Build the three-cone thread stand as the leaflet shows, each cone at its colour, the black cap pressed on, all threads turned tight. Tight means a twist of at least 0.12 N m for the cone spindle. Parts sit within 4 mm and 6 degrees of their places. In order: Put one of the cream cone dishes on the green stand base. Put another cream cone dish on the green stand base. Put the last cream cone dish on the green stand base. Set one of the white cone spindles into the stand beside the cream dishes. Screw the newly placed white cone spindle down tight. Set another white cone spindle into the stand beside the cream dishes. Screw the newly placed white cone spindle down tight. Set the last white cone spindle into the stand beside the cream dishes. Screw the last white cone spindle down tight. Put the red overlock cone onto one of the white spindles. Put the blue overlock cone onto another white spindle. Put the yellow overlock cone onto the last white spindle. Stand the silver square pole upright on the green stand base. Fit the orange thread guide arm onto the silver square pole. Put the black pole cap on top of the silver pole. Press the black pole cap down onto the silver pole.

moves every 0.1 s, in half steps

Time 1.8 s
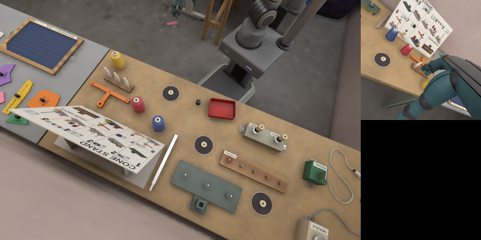C569 R514621407500600500429500430081t513490603i518589604m503590605e606584443

R498500500
R498496500
R498486500e500486500
R500470500e500468500
R500452500e500452500
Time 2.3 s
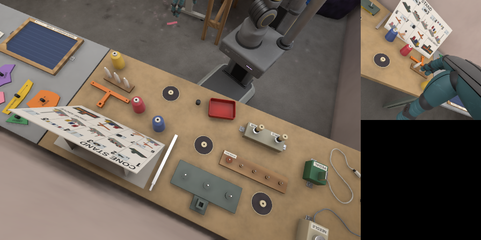C569 R514619407500600500429500430081t513490603i518589604m503590605e606582443

R500438500e500446500
R498434500e498444500
R498436500e498444500
R498440500e498444500
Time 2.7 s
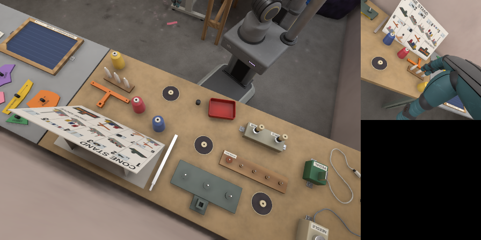C569 R514610407500600500429500430081t513490603i518589604m503590605e606573443

R498444500e500444500
R498444500e500444500
R498446500e500444500
R498444500e500444500
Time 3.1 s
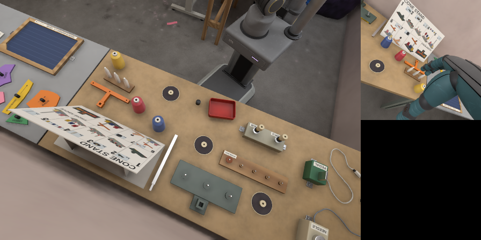C569 R514600408500600500429500430081t513490603i518589604m503590605e606564443

R498446500e500444500
R498446500e500444500
R498454500e502444500
R498468500e502454500
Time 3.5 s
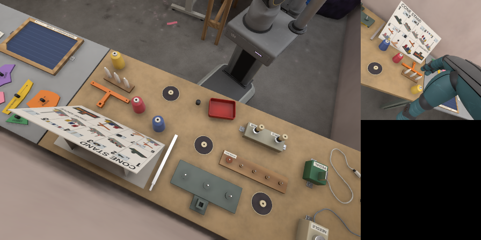C569 R514591408500600500429500430081t513490603i518589604m503590605e606555443

hold
R500494498
hold
hold
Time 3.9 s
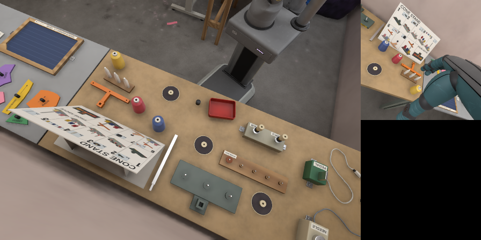C569 R514589408500600500429500430081t513490603i518589604m503590605e606551443

hold
R498498500
B505501503
B515504510
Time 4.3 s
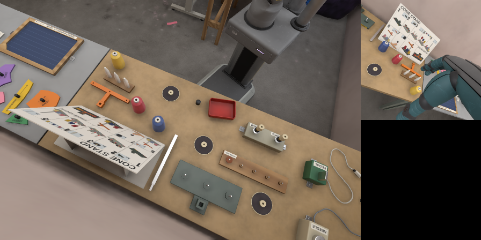C569 R514588406500600500429500429081t513490603i518589604m503590605e606551443

B526507518
B537509525
B546512532
B554514537
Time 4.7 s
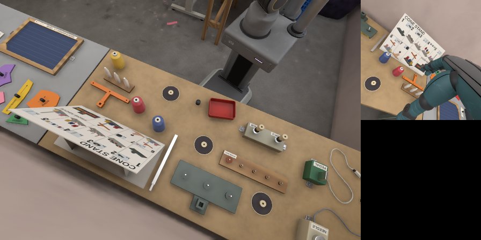C569 R509589382500600500435500424081t513490603i518589604m503590605e599551429

B559516541
B563517543
B564518544
B563517544
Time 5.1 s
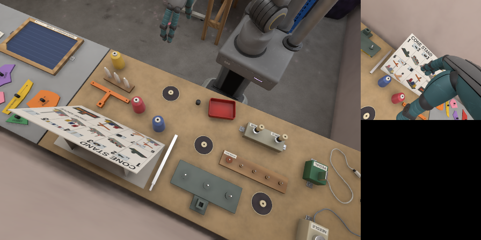C569 R505589344500600500446500416081t513490603i518589604m503590605e589551403

B561516542
B556515538
B549513534
B541511528
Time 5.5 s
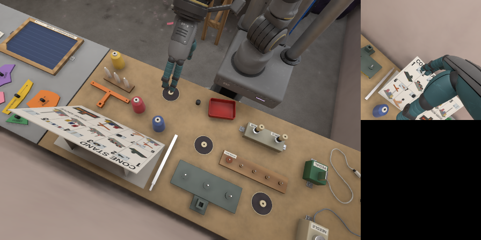C569 R506589311500600500455500411081t513490603i518589604m503590605e583551378

B531508521
B520505514
B509502507
hold
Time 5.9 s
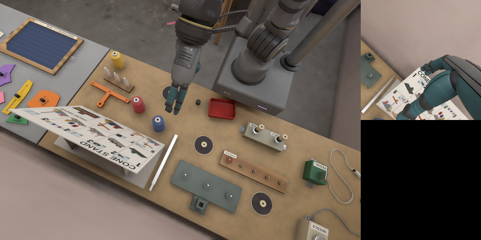C569 R508589301500600500459500409081t513490603i518589604m503590605e581551368

hold
hold
hold
R511504487500498500500t500502501i500498501m500498500
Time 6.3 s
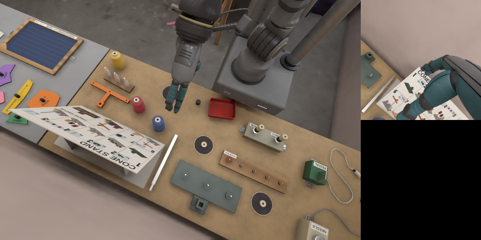C569 R508589301500600500458500409081t513490603i518589604m503590605e581551368

R527510477500496500500t500507501i500493501m500492500
R549534459500492500500t500511501i500489501m500488500
R566560445500488500500t500512500i500488500m500488500
R577582436500486500500t500512500i500489500m500488500
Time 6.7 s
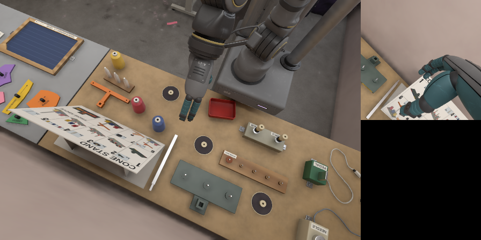C569 R514593296500600500462500408066t513500605i518578606m503579605e583551369

R582592432500486500500t500512500i500489500m500488500
R584594430500486500500t500503500i500497500m500495500
R584596430500486500500t500513499i500493499m500497499
R586596431500486500500t500502500i500498500m500498500
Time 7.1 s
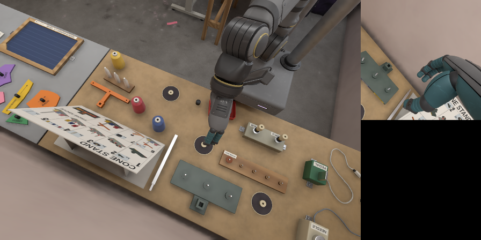C569 R529610284500600500470500405044t513512604i518568605m503569605e584551369

R586596431500486498500t500504500i500495500m500495500
R586594431500486500500t501510499i500492500m500495500
R584594430500486500500t502526493i500482496m500490498
R584594430500484500500t500503500i500497500m500498500
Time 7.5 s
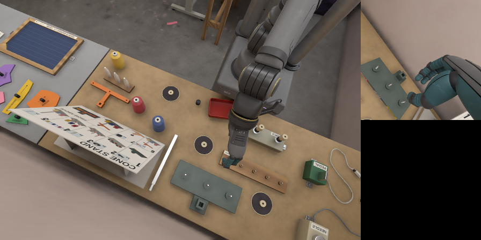C569 R543625272499600501478500403019t514527602i518556604m504562604e581551364

R584594430498484500500t499492501i500505500m500501500
R584594430498484500500i500510502m500504501
R586594431498486498500
R586594431500486498500
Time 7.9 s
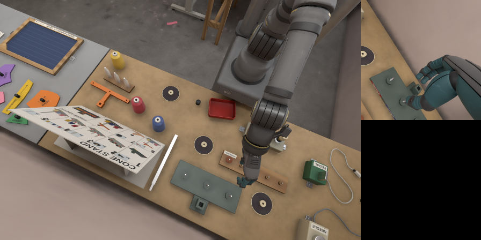C569 R555639262500600500485500401036t512515604i518564605m503564605e576553354

R586594431500486500500
R586594431500486500500
R586594431498486500500
R586594431498486500500
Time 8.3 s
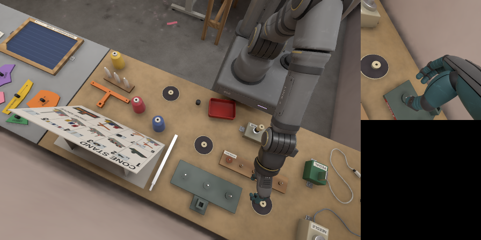C569 R570656250500600501494501400038t512514604i518564605m503565605e575559338

R584594430498486500500
R582594432500486500500
R579590436500486500500
R566576447498488500500
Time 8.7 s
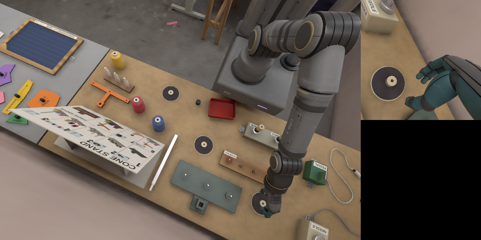C569 R584671239500600501502501400038t512514604i518564605m503565605e579569323

R551558459498490500500
R531534475
hold
hold
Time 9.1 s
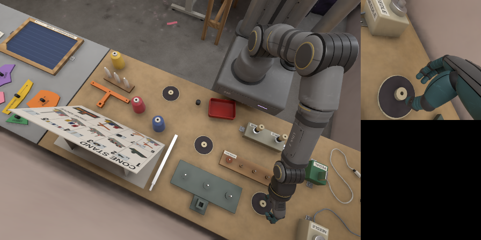C569 R589677234500600500505501400038t512514604i518564605m503565605e582575317

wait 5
R496498502
hold
hold
R498498500
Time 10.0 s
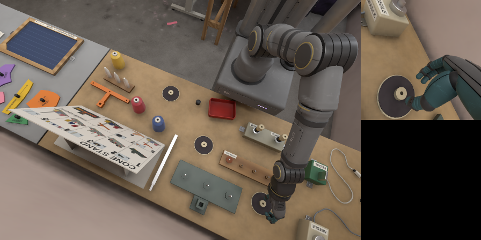C569 R589677234500600500505500400038t512514604i518564605m503565605e582575317

hold
hold
R504516504
R505532509
R507544511
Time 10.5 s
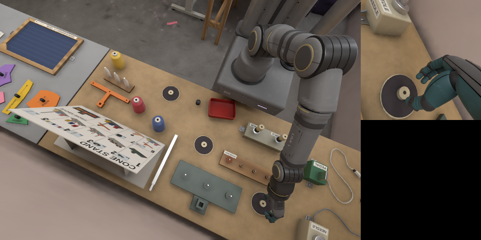C569 R590680235500600500505500400038t512514604i518564605m503565605e582576316

R505548509
R502540504
R500532502
hold
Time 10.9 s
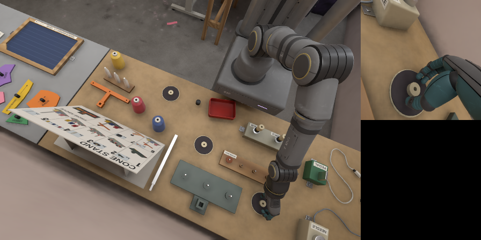C569 R590686236500600500505500400038t512514604i518564605m503565605e583580313

R500510502
hold
hold
Rt500503500i500497500m500498500
Rt500509500i500491500m500492500
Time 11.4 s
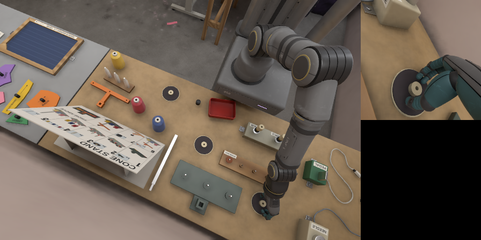C569 R590687236500600500505500400037t512514604i518564605m503565605e583580313

Rt500512500i500488500m500488500
Rt500506500i500493500m500494500
Rt501503499i500499499m500501500
Rt501505498i500500498m500503499
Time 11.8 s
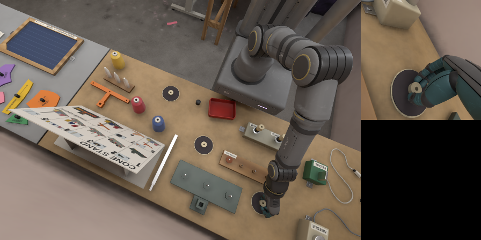C569 R590687236500600500505500400021t512522604i518556605m503556605e583580313

R498500500i500500499
R498486500t501507499i500496500m500498500
R494470499i500495500
R483446504t500504499
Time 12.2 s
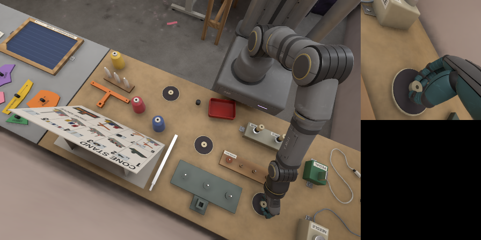C569 R590685236500600500505500400019t513525604i518556605m503557605e583579313

R465430508t500505499i500494498m500498499
R436426513
R407432520m500498500
R389438524t501506499i499495499
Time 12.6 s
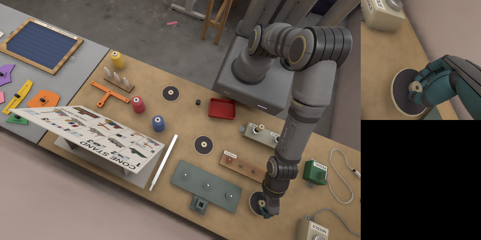C569 R582675238500600500505500400018t512525604i518555605m503555604e576573319

R381446526500498500500
R381460526
R389480524
R418508517
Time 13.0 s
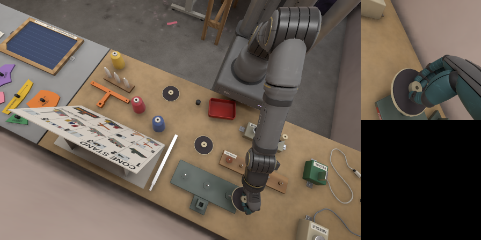C569 R563668242500600500506500400018t512525604i517555605m503555605e561570327

R451530511
R477530504
hold
hold
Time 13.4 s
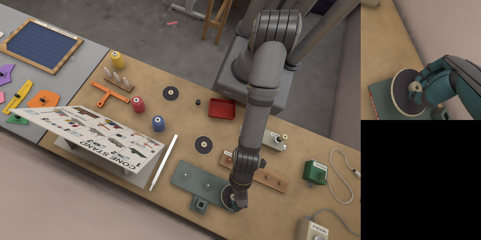C569 R557672243500600500506500400018t512525604i517555605m503555605e555572327

R498502502
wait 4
R500500500
hold
hold
R502504502498500500500
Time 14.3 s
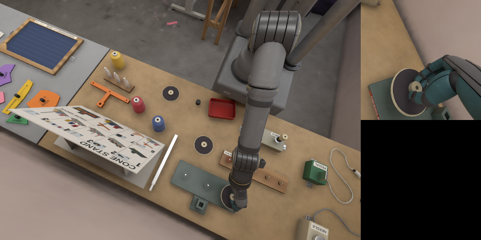C569 R557672243500600500506500400018t512525604i517555605m503555605e555573327

R502508504
R502512504498500502500
R500514502
R500516500
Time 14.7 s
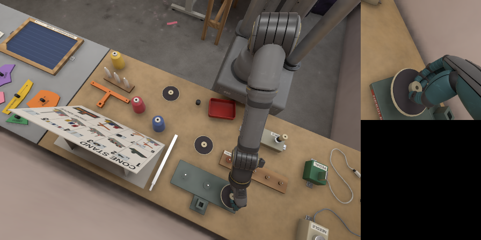C569 R558674243499600499506499400018t512525604i517555605m503555605e555573327

R498520500
R498524500
R500528500
R500528500
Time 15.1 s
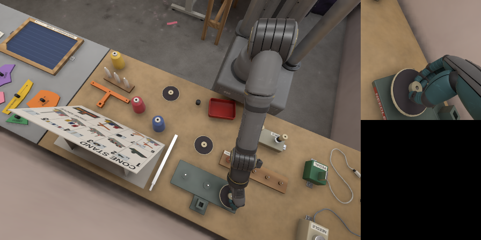C569 R557678243499600499506499400018t512525604i517555605m503555605e555575325

R500522500
R500514500
Rt502507498m500498499
hold
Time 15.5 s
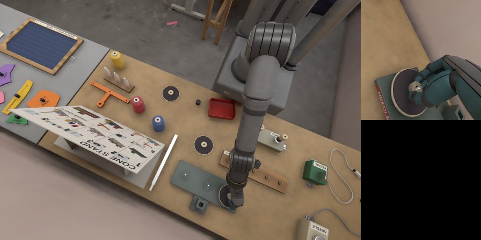C569 R557681243499600499506499400018t512525604i517555605m503555605e554577323

hold
Rt501505499i500496499m500499500
R500500500500498500500t500502500i500499500
Rt500499500i500501500m500501500
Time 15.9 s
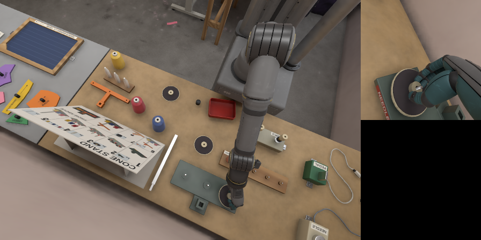C569 R558681243499600499506499400019t512524604i517555605m503555605e554577323

R500496502t500499500i500502500m500502500
R498476502t500498500i500502500m500503500
R495454506500502500500t500498500i500503500m500503500
R487442529t500494500i500506500m500506500
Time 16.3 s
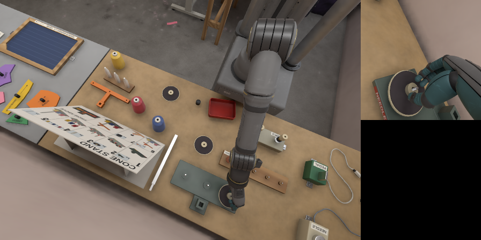C569 R557677244499600499506499400024t512522604i517558605m503558605e555575325

R476444558500504498500t501492500i500506500m500507500
R462466589500506498500i500505500
R453490606500506498500
R449508617502506498500
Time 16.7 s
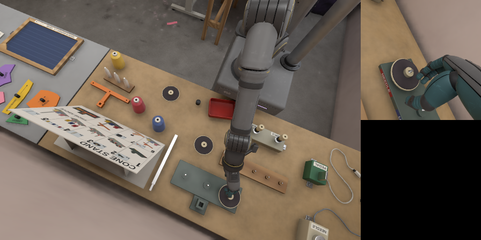C569 R553671255499600499504499400036t513515604i517564605m503564605e551568336

R449516621502506498500
R449518621502506498500
R449518621502506498500
R449518619500506500500
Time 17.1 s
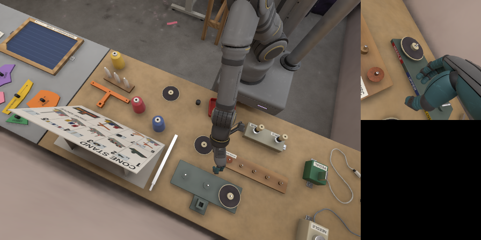C569 R544674275500600499500499400037t513514604i517564605m503564605e544566350

R452518614500506500500
R460514594500506500500
R470510573
R481506544502502498500
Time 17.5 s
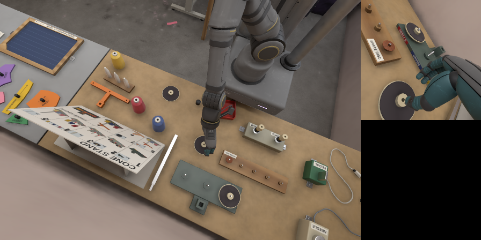C569 R538676291500600499497499400037t513514604i517564605m503564605e540567364

hold
hold
hold
hold
R498518500
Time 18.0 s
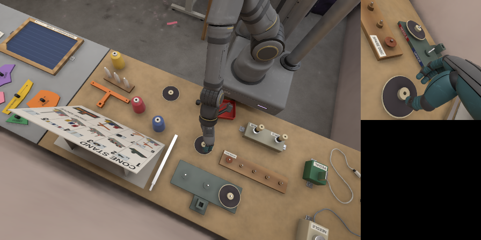C569 R537677294501600500497500400037t513514604i517564605m503564605e539568367

R498536502
R498548500500500502500
R500548502
R500540500
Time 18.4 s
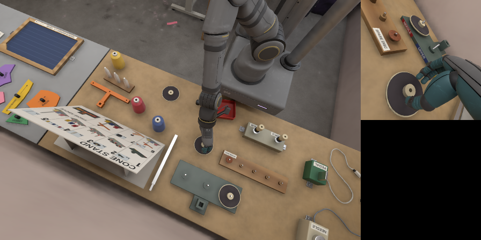C569 R536683294500600500497500400037t513514604i517564605m503564605e536571363

R500532500
hold
hold
R500504500
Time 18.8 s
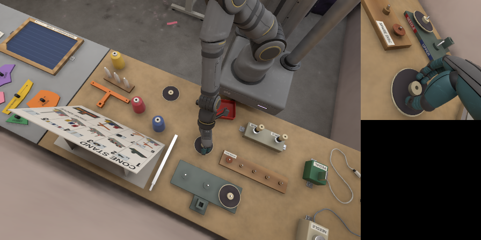C569 R536687294500600500497500400037t513514604i517564605m503564605e534573361

Ri500501500
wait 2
Rt500505500i500495500m500495500
Rt500511500i500490500m500489500
Rt500512500i500489500m500489500
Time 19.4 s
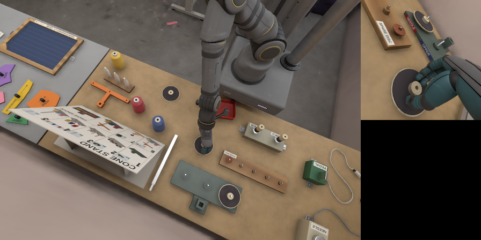C569 R536687294500600500497500400028t513518604i517559605m503558605e534573360

Rt500511500i500490500m500495500
Rt500504500i500496500m500496500
Rt500504500i500501500m500501500
Rt500502499i500497499m500499500
Rt501506498i500495498m500498499
R500496500t501506498i500493498
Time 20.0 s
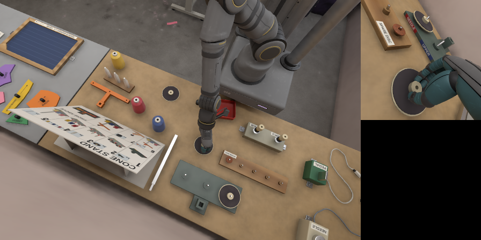C569 R536687294500600500497500400018t513523604i518555605m503554605e534573360

R498482498t501508498m500497499
R500464482500498500500i500494499
R499448452500494500500t500504499i500496499
R498442419500490500500
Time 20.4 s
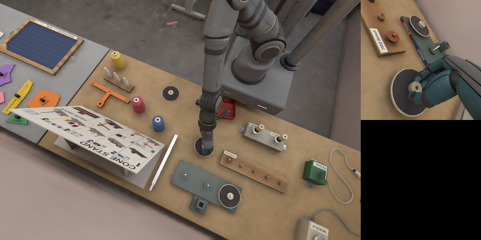C569 R536681290500600500498500400018t513523604i518554605m503554605e536571361

R499440391500488498500
R501440377500486498500t500505499m501499500
R502438369500484498500
R500446369500484500500
